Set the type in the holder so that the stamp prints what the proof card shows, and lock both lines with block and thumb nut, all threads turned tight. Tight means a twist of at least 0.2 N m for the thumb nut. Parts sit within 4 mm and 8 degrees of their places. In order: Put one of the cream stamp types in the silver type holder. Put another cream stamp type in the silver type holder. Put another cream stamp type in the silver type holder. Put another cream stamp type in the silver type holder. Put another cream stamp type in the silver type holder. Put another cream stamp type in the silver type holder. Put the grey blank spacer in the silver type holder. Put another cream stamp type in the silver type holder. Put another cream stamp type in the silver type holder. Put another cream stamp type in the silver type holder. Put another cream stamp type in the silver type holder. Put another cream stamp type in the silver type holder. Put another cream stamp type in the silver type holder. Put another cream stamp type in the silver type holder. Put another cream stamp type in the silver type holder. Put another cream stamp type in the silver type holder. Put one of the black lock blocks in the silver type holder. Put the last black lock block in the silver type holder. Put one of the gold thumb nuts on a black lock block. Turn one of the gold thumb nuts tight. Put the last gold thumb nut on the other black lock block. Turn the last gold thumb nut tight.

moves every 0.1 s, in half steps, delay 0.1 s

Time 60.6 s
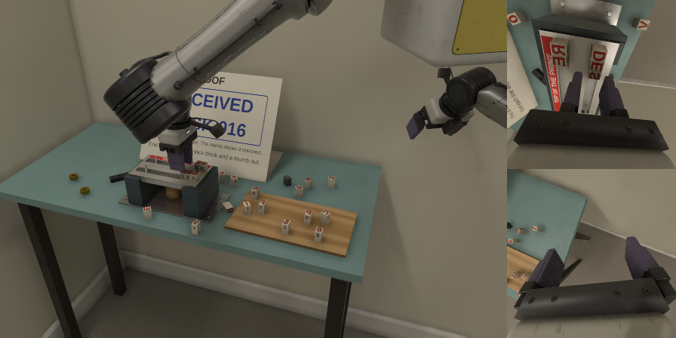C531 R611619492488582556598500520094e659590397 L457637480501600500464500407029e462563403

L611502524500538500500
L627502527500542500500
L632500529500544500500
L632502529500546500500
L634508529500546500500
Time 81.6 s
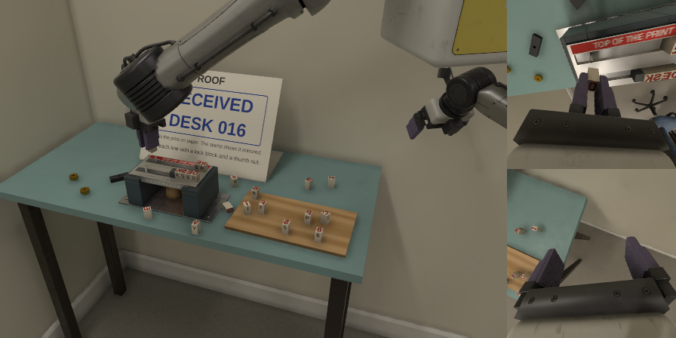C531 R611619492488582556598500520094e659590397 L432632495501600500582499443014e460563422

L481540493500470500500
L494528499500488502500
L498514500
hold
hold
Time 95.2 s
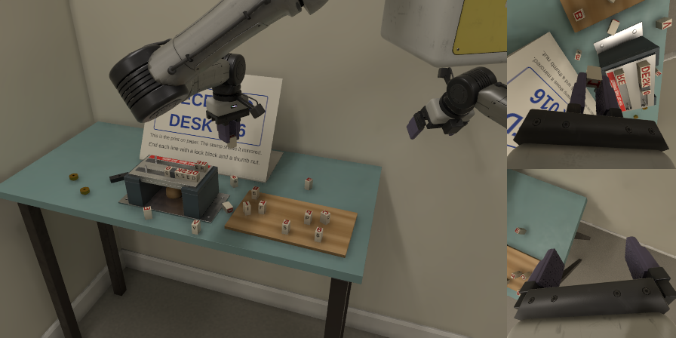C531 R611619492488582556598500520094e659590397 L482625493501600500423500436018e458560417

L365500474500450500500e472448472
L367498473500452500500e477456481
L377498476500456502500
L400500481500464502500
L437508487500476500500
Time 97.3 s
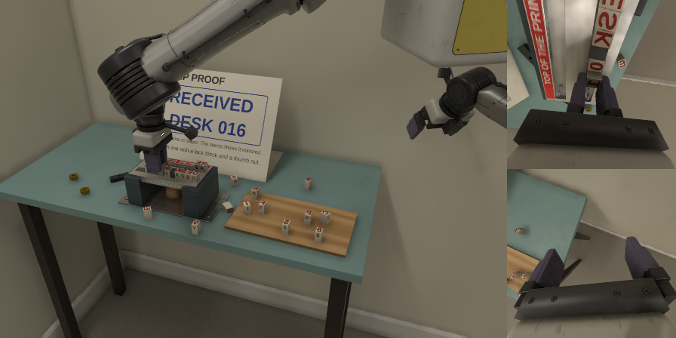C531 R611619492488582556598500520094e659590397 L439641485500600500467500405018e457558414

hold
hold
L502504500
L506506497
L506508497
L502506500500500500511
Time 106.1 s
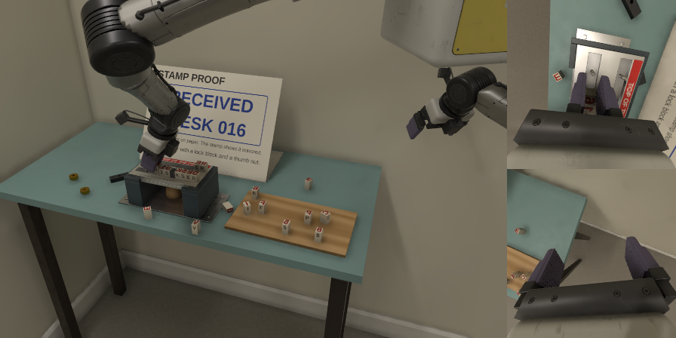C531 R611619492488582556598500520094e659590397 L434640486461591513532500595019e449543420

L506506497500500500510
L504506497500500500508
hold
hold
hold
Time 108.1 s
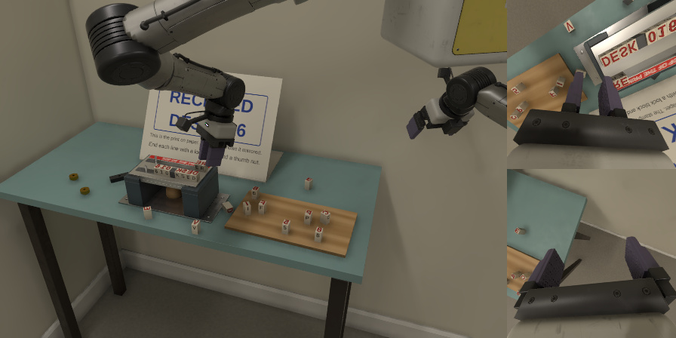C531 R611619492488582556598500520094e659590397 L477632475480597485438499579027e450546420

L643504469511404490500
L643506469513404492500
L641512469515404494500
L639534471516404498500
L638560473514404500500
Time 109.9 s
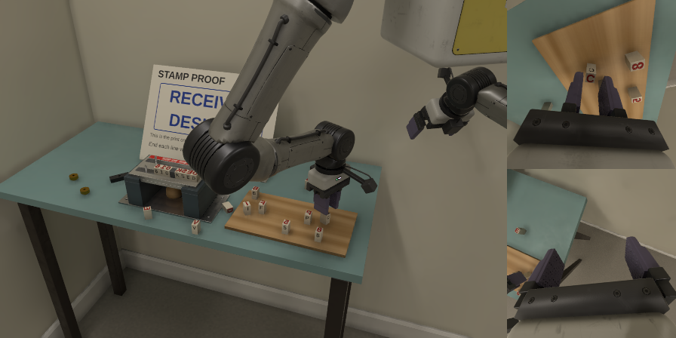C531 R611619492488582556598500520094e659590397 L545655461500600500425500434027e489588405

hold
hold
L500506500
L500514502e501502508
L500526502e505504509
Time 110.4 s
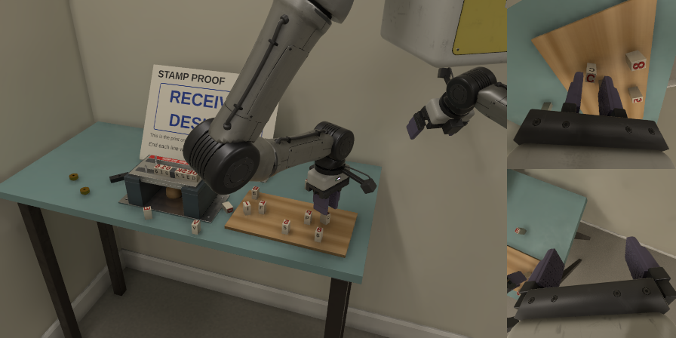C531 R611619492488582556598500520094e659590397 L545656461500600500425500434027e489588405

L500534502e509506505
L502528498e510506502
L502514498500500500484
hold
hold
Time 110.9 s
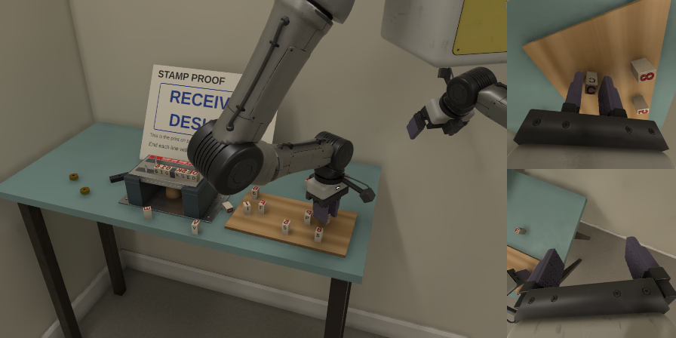C531 R611619492488582556598500520094e659590397 L545662461500600500425500434027e490589406

hold
hold
hold
L500498500
L500486500500500500495
L500468500
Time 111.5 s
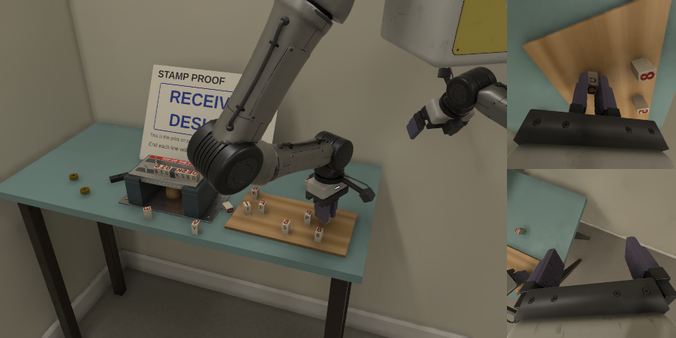C531 R611619492488582556598500520094e659590397 L545662461500600500425500434015e490589406

L500438500
L494414503
L473398508500506500500
L448394516500512500500e436456518
L413402525498522502500
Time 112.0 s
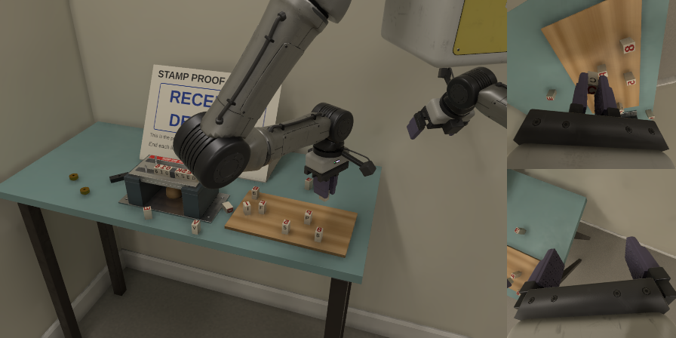C531 R611619492488582556598500520094e659590397 L542642462501600500423501436014e484585406

L384416536498530502500
L370444540500534500500
L366470540500534500500
L368490538500534500500
L366496540500534500500
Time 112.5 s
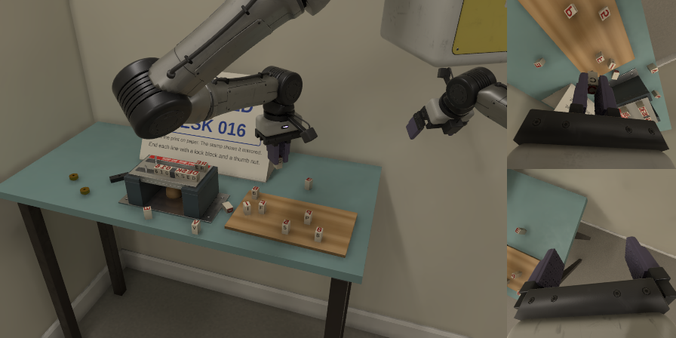C531 R611619492488582556598500520094e659590397 L512626471500600500409500459014e462565410

L366498540500532500500
L366500540500532500500
L368500538500534500500
L368502538502534502500
L366510538502534502500
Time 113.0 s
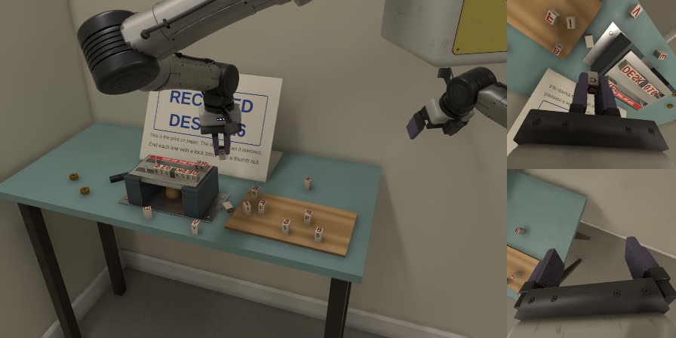C531 R611619492488582556598500520094e659590397 L478626480501600499401500487014e451547412

L368522540500534500500
L368536540500534500500
L370544540500534502500
L374548537500534502500
L384544534500532502500
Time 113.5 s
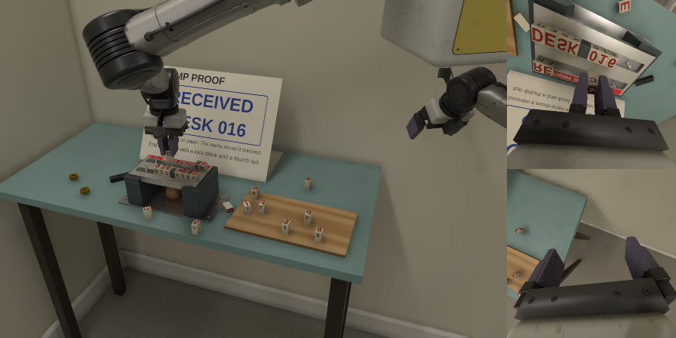C531 R611619492488582556598500520094e659590397 L444634490501600500401501517014e451547418

L413532525500524502500
L446520516500516502500
L475510508
L492506503
L498502500
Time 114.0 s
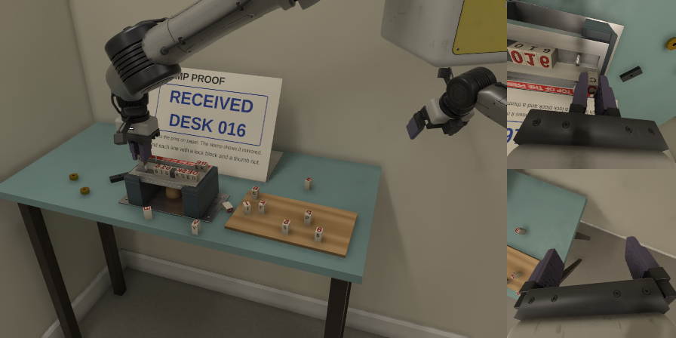C531 R611619492488582556598500520094e659590397 L427640495500600500405500532014e455554429

hold
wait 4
L502500500
hold
hold
hold
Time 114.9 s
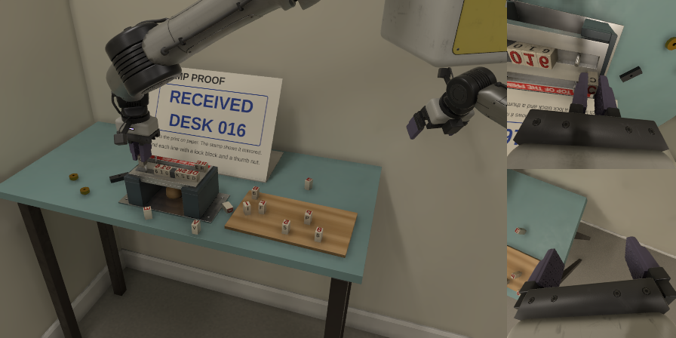C531 R611619492488582556598500520094e659590397 L427640495500600500405500532014e455555429

L500500500500502500511
hold
L500500500500500500500
hold
hold
hold
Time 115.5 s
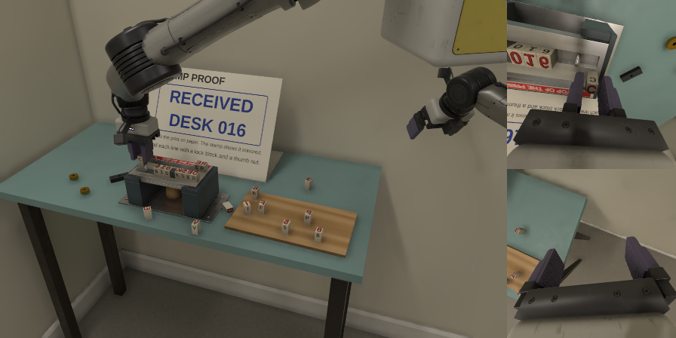C531 R611619492488582556598500520094e659590397 L427640495500600500405500532025e455555429

L500494500
L500482500
L500466500500504500500
L498454500500510500500
L498458500500528500504
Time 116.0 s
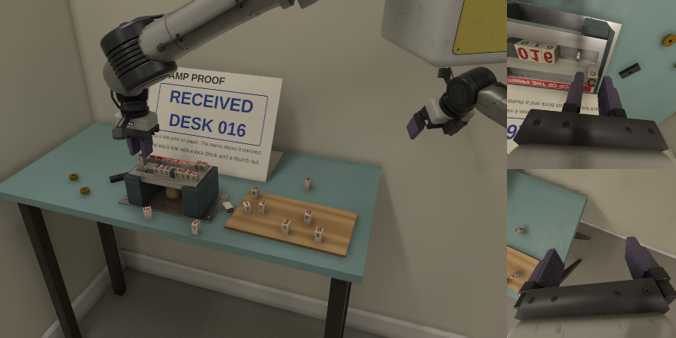C531 R611619492488582556598500520094e659590397 L427636495500600500406500533025e454553428

L496476501500552500500
L496492503500578500500
L492498503500596500500
L492498503500606500500
L492500503500608500500
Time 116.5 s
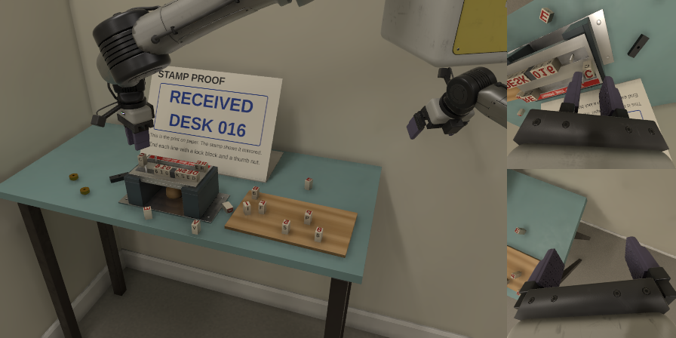C531 R611619492488582556598500520094e659590397 L426631496500600500442500581029e452549426

L492502503500606500500
L492504503500602500500
L494508501500584500500
L496516501500558500500
L498518500500534500500
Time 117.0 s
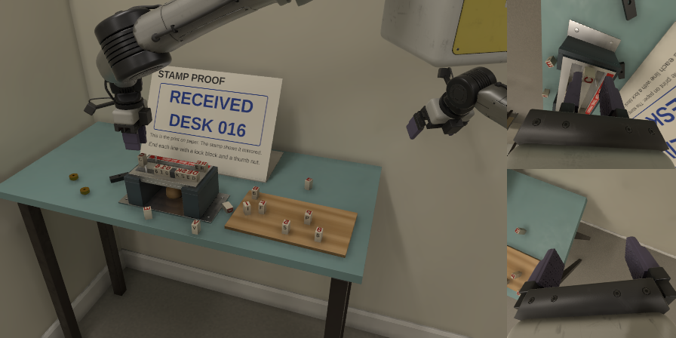C531 R611619492488582556598500520094e659590397 L424632496500600500523500597029e452549428

hold
hold
hold
hold
L500506498
L500514498e501502508
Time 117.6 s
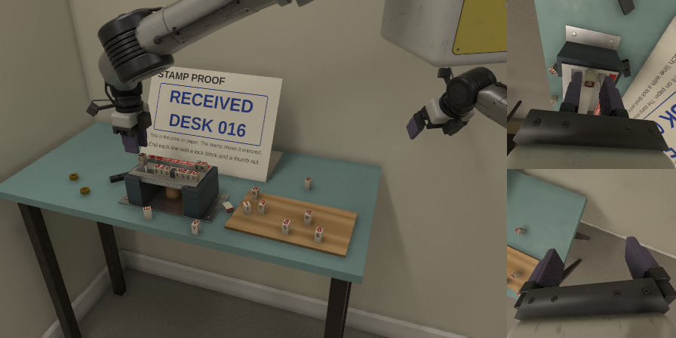C531 R611619492488582556598500520094e659590397 L424634496500600500532500595029e453550430

L500530498
L500536502
L502530500
L502516500500500502485
hold
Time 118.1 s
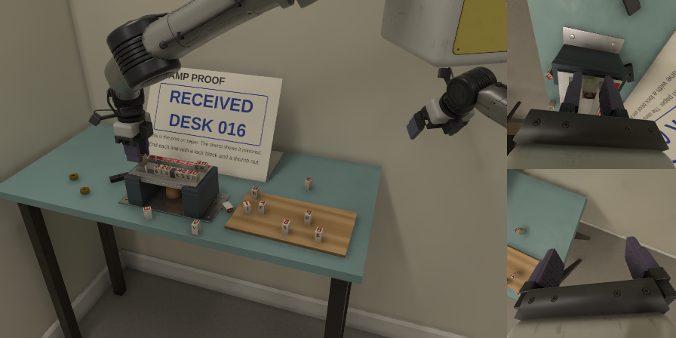C531 R611619492488582556598500520094e659590397 L424640496500600500532500595029e455553432

L498500500500500500500
hold
hold
hold
L502498500500500500495
L514490498
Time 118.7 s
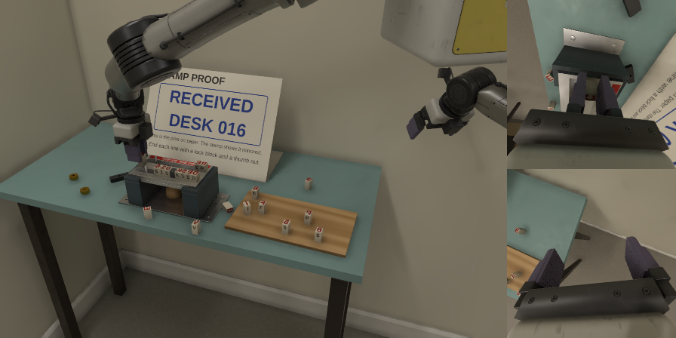C531 R611619492488582556598500520094e659590397 L424641496500600500532500595019e455553433

L530478496
L557458491
L583446488
L603458485
L609482484
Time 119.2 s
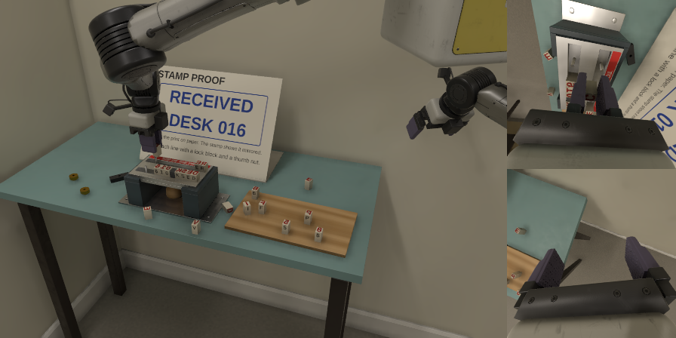C531 R611619492488582556598500520094e659590397 L437632494499600500532500595018e451547425

L599518487
L577542490
L548546495
L522532497
L504516499
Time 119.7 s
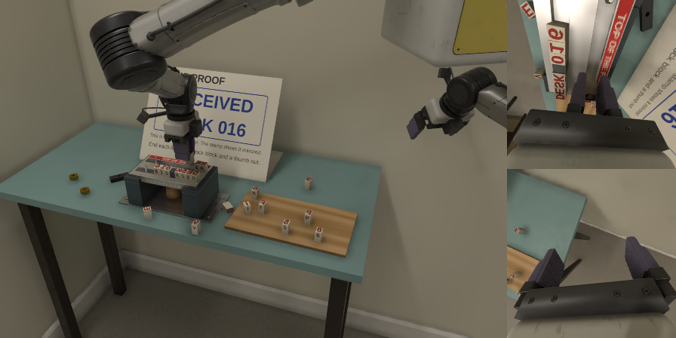C531 R611619492488582556598500520094e659590397 L457638492500600500532500595018e452549422

hold
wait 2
L502504500
L502508500
L504512499
L502510500
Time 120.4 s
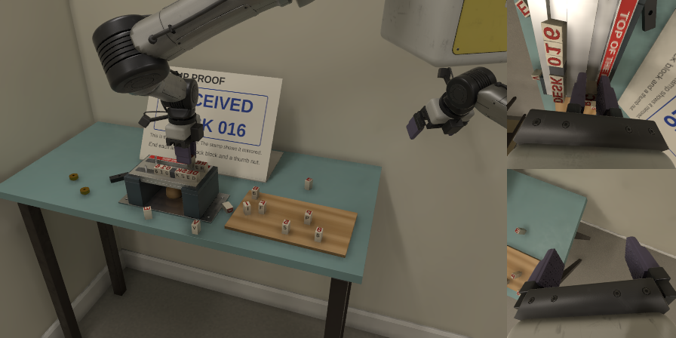C531 R611619492488582556598500520094e659590397 L457639492500600500532500595018e452551422

L502508500
L502506500
hold
hold
hold
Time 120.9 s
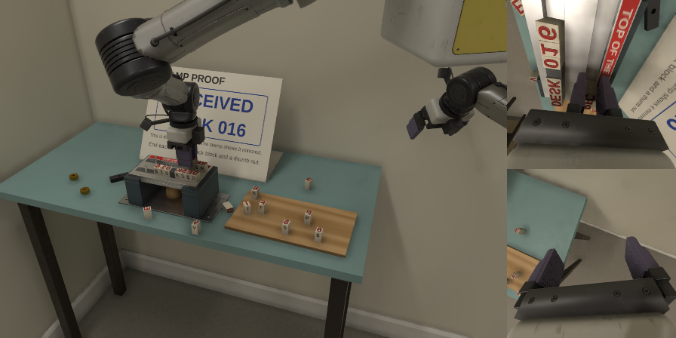C531 R611619492488582556598500520094e659590397 L458642492500600500532500595018e453552422

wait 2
L502504500
L506506497
L506508497
L504506499500500500511
L502504500
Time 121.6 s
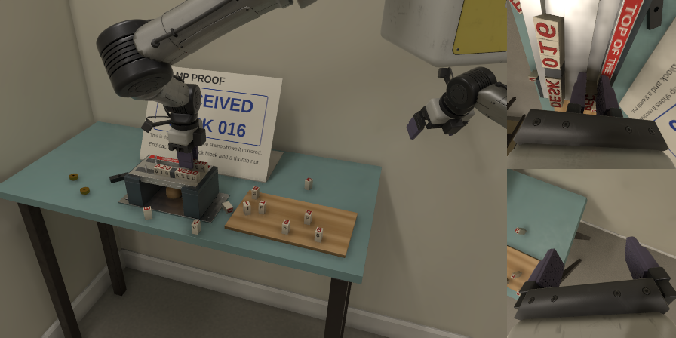C531 R611619492488582556598500520094e659590397 L458643491500600500532500595018e453552422

hold
hold
L498498500
L498486500
L500472500
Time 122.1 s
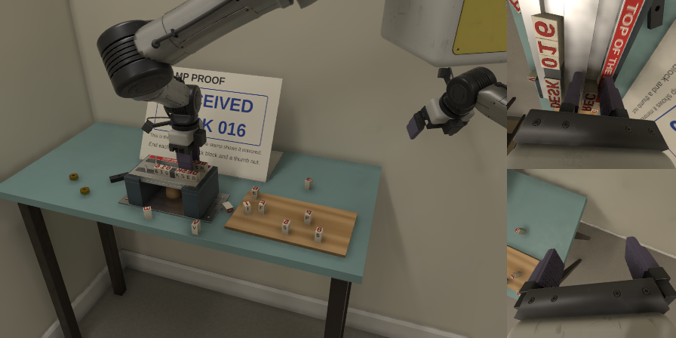C531 R611619492488582556598500520094e659590397 L459643491500600500532500595029e454553423

L500468500
L504474501500496500500
L525486504500478500500
L550494507500454500500
L582500508500426500500e527550492
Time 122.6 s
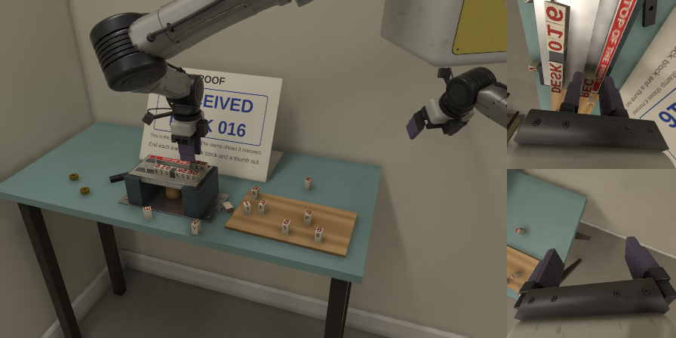C531 R611619492488582556598500520094e659590397 L462637492500600500522500598029e452550421

L601502511500404500500e543574488
L615504509500390500500e549580493
L615502513500386500500e553574502
L617500515500384500500e562576507
L619500512500384500500e574580507
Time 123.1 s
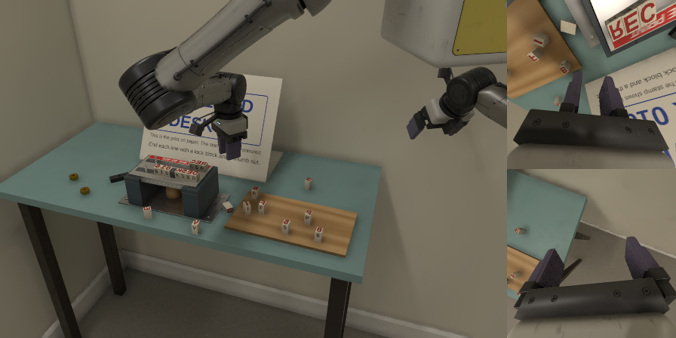C531 R611619492488582556598500520094e659590397 L488637495500600500438500579029e462565420

L623502512500382500500e588586507
L621504512500382500500
L621522514500380500500
L621544514500380500500
L619572511500384500500
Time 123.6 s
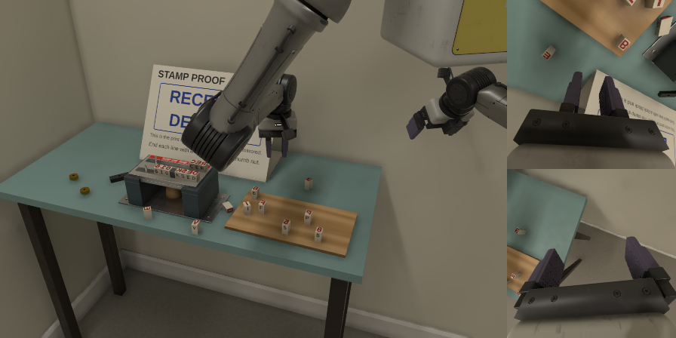C531 R611619492488582556598500520094e659590397 L519640498500600500401500486029e486587422

L615588511500390500500
L590578509500414500500
L561556505502442500500
L527530504502470502500
L508512501500488500500
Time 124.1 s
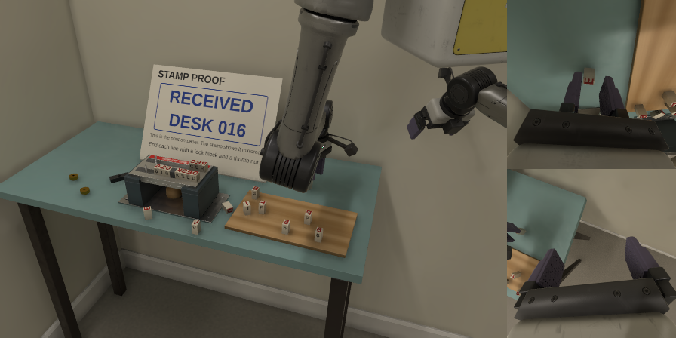C531 R611619492488582556598500520094e659590397 L541656500500600500436500423029e519600423

L500502500500498500500
hold
hold
L500504502
L498510502
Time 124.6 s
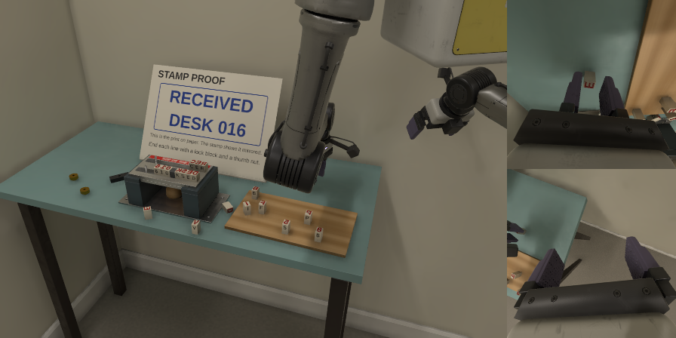C531 R611619492488582556598500520094e659590397 L542658500500600500440500420029e521600422

L500524502500502500500
L500538500
L500532500
L500516500502500500485
L500504500
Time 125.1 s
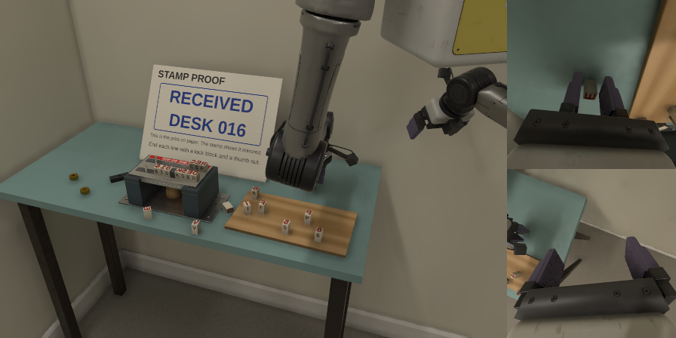C531 R611619492488582556598500520094e659590397 L542664501500600500439500421029e522601424

L500502500
hold
hold
hold
hold
L488488498500512500495
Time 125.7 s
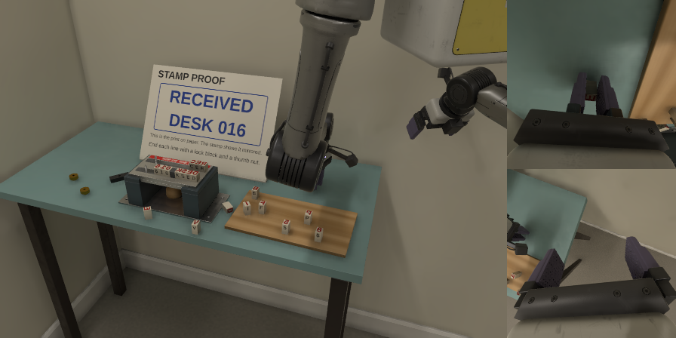C531 R611619492488582556598500520094e659590397 L542665501500600500439500421019e522601424

L469474497500528500500
L435446496500556500500
L406420494498582500500
L384402493498602500500
L375394492500610500500e339424502
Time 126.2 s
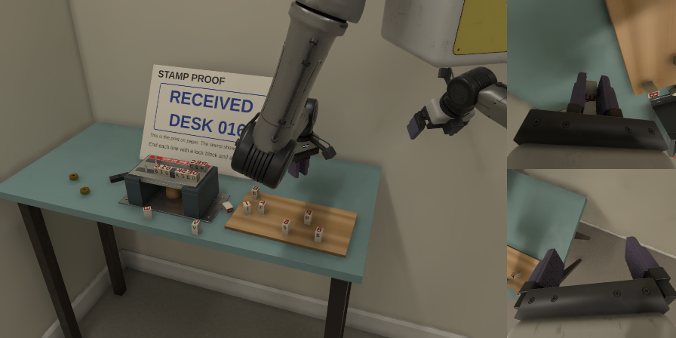C531 R611619492488582556598500520094e659590397 L528652500500600500411500455018e506597422

L373394491500614500500
L373398489498614500500
L373418489498616500500
L373440491498616500500
L375468490498614498500
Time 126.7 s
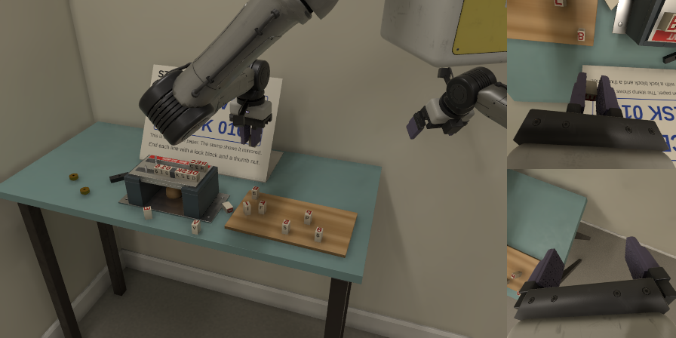C531 R611619492488582556598500520094e659590397 L496628497500600500415500552018e469573422

L375488490500614498500
L379498490500610500500
L383500489502606502500
L394498492500598500500
L408498492500586500500
